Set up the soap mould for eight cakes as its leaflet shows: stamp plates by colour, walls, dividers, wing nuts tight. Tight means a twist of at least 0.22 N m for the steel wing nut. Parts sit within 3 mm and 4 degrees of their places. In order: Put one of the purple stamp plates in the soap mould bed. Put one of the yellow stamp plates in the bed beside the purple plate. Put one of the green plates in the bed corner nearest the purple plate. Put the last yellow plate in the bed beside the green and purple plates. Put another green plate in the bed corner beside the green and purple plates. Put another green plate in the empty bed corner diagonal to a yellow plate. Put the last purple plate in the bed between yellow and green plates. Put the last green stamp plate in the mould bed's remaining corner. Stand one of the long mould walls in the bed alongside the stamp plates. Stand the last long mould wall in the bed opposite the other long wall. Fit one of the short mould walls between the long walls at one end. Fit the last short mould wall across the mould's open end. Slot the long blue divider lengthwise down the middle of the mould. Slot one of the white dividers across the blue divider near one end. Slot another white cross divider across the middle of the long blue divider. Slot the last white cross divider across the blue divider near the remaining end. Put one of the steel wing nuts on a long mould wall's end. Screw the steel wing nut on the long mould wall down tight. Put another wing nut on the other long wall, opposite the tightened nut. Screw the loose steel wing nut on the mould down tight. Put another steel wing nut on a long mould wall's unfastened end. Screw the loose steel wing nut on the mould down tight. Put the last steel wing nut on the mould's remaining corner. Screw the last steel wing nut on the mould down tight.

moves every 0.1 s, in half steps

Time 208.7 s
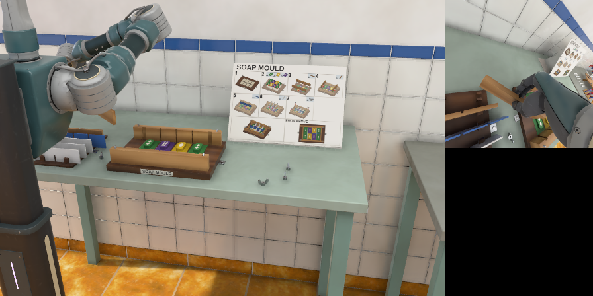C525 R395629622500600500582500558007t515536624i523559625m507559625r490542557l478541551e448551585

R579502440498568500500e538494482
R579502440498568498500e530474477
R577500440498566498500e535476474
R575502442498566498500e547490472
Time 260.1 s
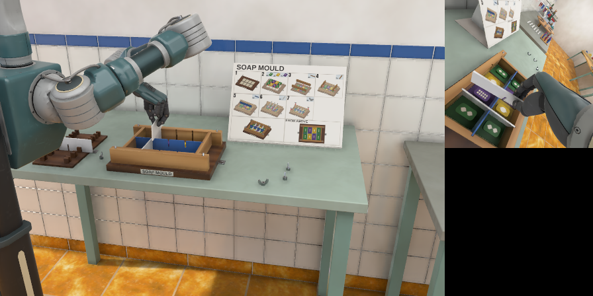C525 R448631589499600499599501487000t515539624i524553625m506553625r490542556l478542551e477552541

R547532496498526498500
R515528496500510498500
R498516498
R498506498500500498500
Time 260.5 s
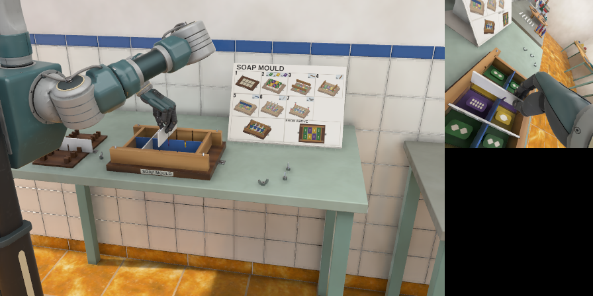C525 R452636588500600499598500479000t515539624i524553625m506553625r490542556l478542551e479556540

hold
hold
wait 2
R494498499
hold
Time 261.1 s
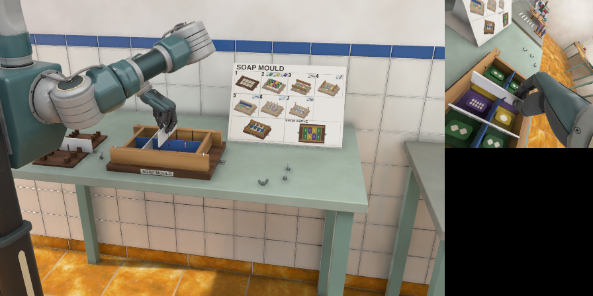C525 R452636588501600499598499479000t515539624i524553625m506553625r490542556l478542551e479556540

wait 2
R496500499
R496502499502500498500
R496506499505500497500
R496508499505500495500
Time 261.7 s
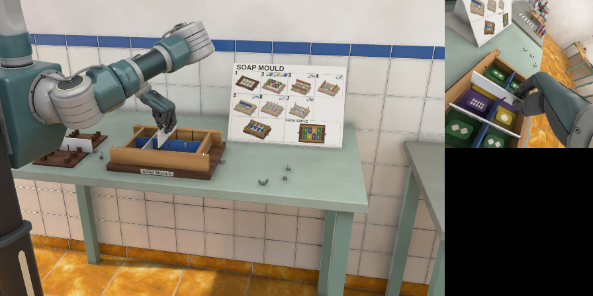C525 R452637588502600501598499479000t515539624i524553625m506553625r490542556l478542551e479556541

R496508499
R496508499
R498508500
R498508500
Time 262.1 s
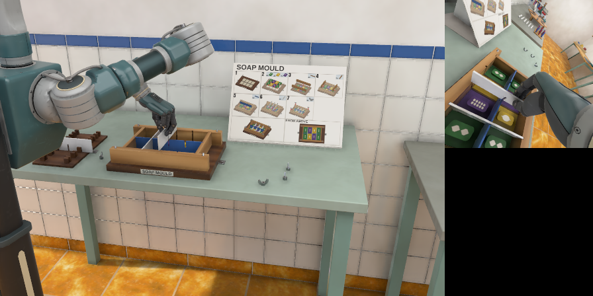C525 R452639589503600502598497479000t515539624i524553625m506553625r490542556l478542551e478557542

R496506499
R496504499
hold
hold
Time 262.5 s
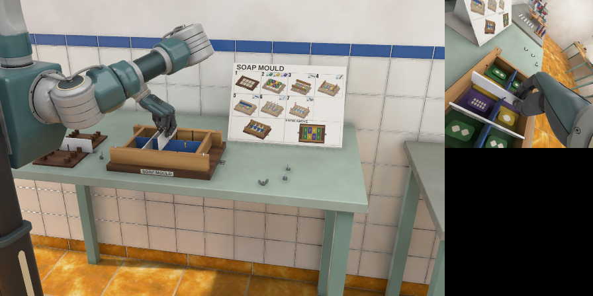C525 R452640589503600502598497479000t515539624i524553625m506553625r490542556l478542551e478558542

R498500498
hold
hold
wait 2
R496502499
